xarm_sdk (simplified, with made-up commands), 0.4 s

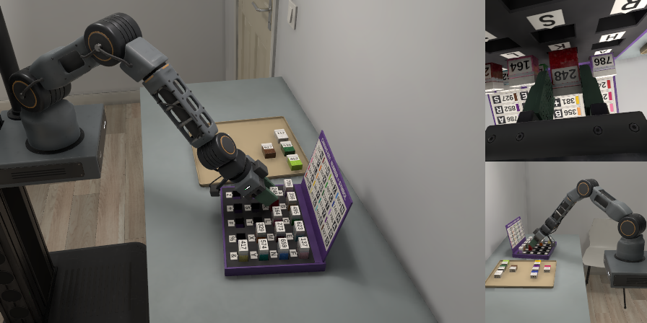R 614 -299 73, 68 -6 -73, 10 100 1, 33. Base. Camera 383 -1138 804, 15 79 -59, 98 -18 2
arm.set_servo_cartesian([613.9, -299.4, 73.2, 179.4, 42.9, 173.9])
arm.set_gripper_position(302)
base.move(0.0, 0.0, 0.0)

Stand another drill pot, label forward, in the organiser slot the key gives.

arm.set_servo_cartesian([613.0, -299.0, 60.7, 179.3, 42.6, 173.9])
arm.set_gripper_position(265)
